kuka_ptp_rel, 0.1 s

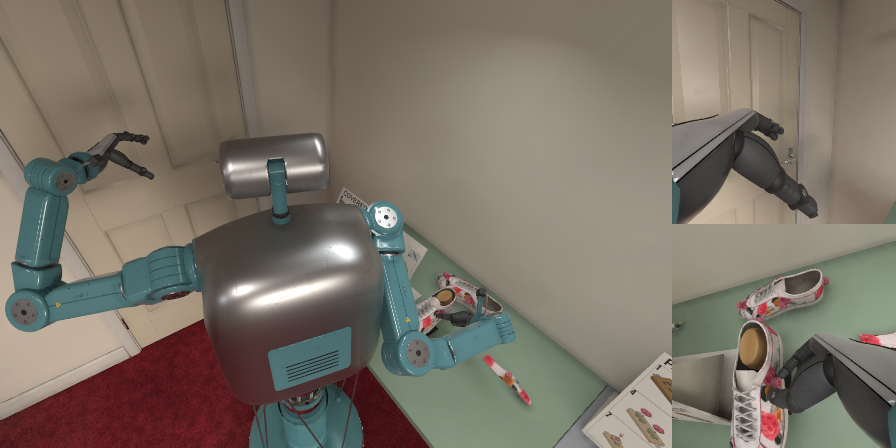R joints -55 -13 80 105 95 -80 28, -41 -454 108, 70 54 -47, 8 -71 -70, 10, tips 15 28 124, 15 63 125, 7 44 68. L joints 34 68 24 126 99 -68 52, 397 275 563, 28 -76 -59, -91 -2 -41, 96, tips 15 12 123, 21 -106 124, 4 -106 125. Torso joints 350. Base. Camera -525 97 1038, 71 -27 -65, -34 -94 2

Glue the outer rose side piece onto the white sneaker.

R: PTP_REL {A1 -0.14, A2 0.15, A3 0.11, A4 -0.18, A5 0.20, A6 -0.10, A7 -0.05}
R: GRIP(11.1)
